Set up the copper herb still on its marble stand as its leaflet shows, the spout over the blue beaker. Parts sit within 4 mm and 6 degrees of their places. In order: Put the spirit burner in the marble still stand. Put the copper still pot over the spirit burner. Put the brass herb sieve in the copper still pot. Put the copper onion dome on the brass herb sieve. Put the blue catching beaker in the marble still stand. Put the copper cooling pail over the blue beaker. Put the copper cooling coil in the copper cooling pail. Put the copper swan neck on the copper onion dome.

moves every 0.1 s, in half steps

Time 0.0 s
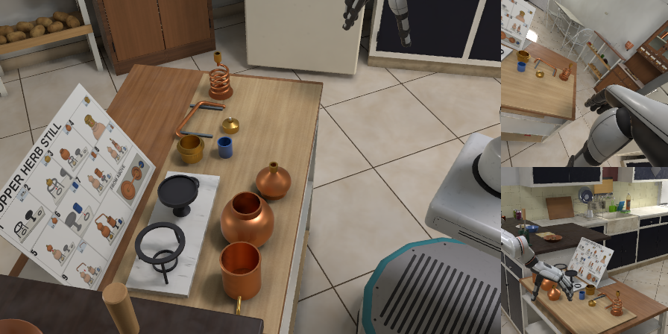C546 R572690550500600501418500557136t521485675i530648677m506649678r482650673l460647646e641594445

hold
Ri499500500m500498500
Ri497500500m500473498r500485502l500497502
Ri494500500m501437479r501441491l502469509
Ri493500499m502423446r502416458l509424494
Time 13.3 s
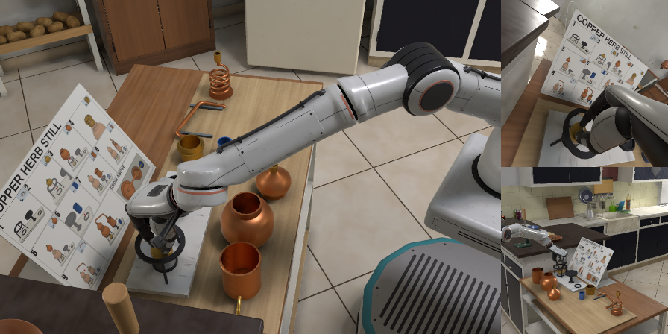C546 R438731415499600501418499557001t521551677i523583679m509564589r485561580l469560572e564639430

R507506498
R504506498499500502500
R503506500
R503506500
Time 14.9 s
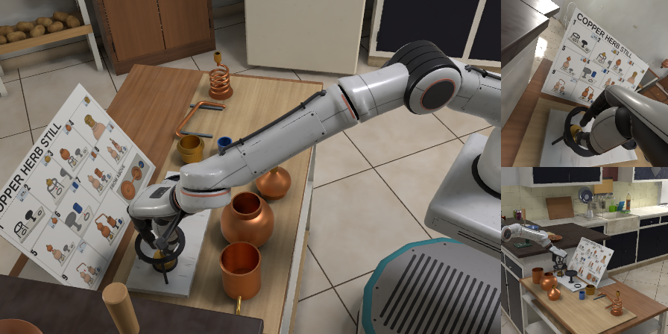C546 R439732415498600500418499557003t520549677i523584678m509564590r485561580l469559573e565637431

R503438500m500498509r500499506l500498505
R503442500t501500500i500499500m500499505r500499504l502497508
R503458500m500499509r501496506l501497506
Rm500500508r500498506l501500503
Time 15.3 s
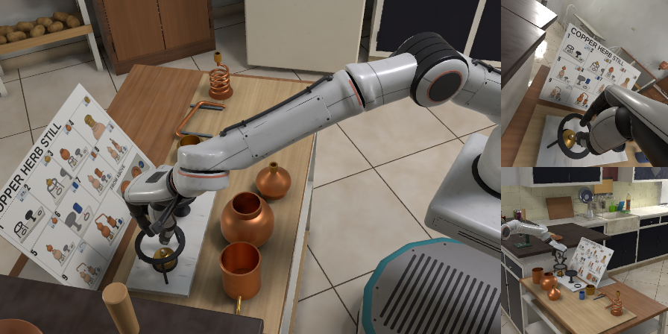C546 R439721415498600500418499557003t521549677i523584679m509562598r486559587l469556581e567634431

R502494501r500499506l500500503
Rr500500503l501500502
Rr500500502
R504496501
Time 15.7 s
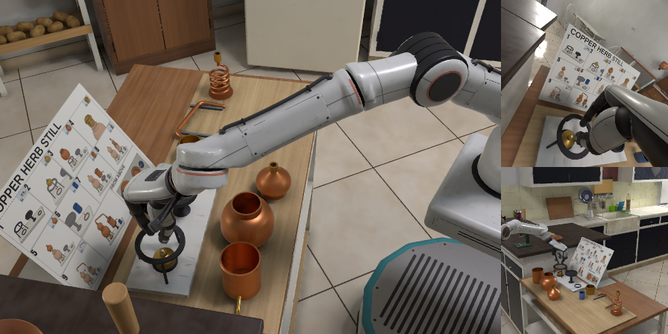C546 R439720415499600500418499557003t521549677i523584679m509562605r486557593l470556584e567634431

Rt500493501i499510502m499500506r500500501
Rt499474504i501526504m498502528
Rt500454502i504542502m497530559l500499501
Rt501450498i509542499m498575563
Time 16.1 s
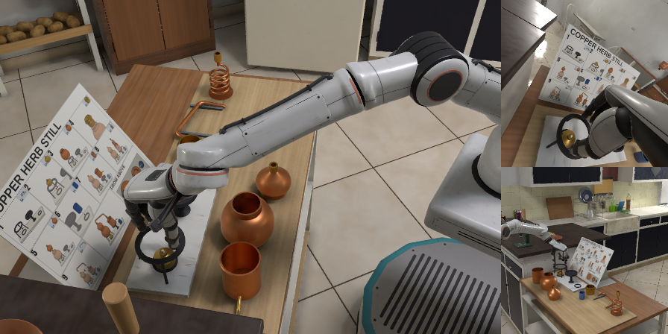C546 R439720415499600500418499557062t521514681i525619682m507576653r486557594l470556584e567634431

Rt501461495i508535496m500573541
Rt500478495i507522495m503552512
Ri504512497m503523500
hold
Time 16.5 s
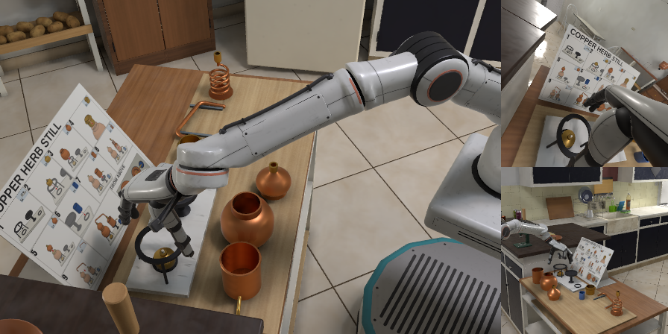C546 R439720415499600500418499557136t521485675i534648677m509646678r486557594l469555585e567634431

hold
hold
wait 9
R507492501t500506502i500499501m500499500
R513488503t500513502i500494501m500494500
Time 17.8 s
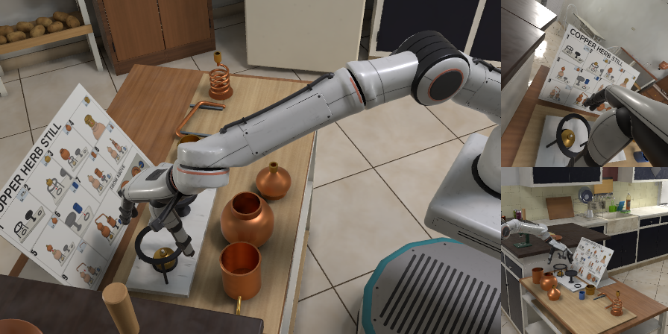C546 R439720415499600500418499557136t521485675i534648677m509649678r486557594l469555585e567634431

R524482509t500517502i500489501m500488500
R537480515i500487500m500488500
R552476523t500509500i500489500m500488500
R562476529t500509500i500489500m500488500
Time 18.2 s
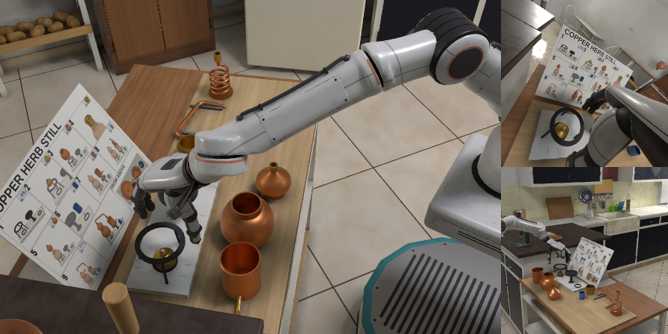C546 R446716418498600500418498557110t521502677i534633678m509635678r486557594l469555585e573625434

R568478531t500509499i500489500m500488500
R568484534t500500499i500499500m500499500
R570490535t500505500i500497500m500498500r500500498l501501498
R570494535t500502500i500497500m500496500r500500501l501500500
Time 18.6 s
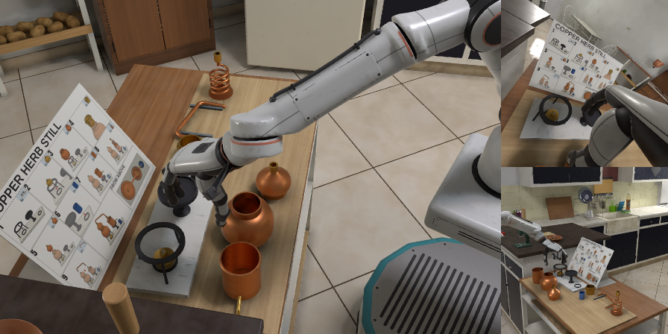C546 R462713426497600500418498557094t521510677i534625678m509626678r486557593l470556584e585612438

R570498535t500505500i500496500m500496500r500500499l501500500
R570504535501500496500t500499500i500499500r500500501l500500501
R570508532t500499500i500499500m500499500
R566510530
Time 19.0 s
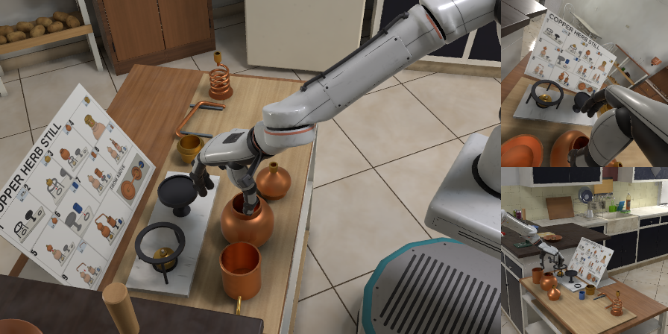C546 R477714433498600500418499557089t521511677i534622678m509622678r486557594l470556585e596605442

R559510523
R547510519
R528510510
R515510504
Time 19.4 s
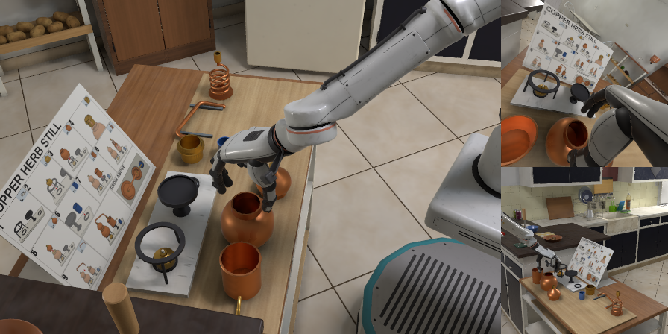C546 R485717436499600500418499557089t521511677i534621678m509622678r486557594l470556585e603601445

R506504502
hold
R502498501
hold
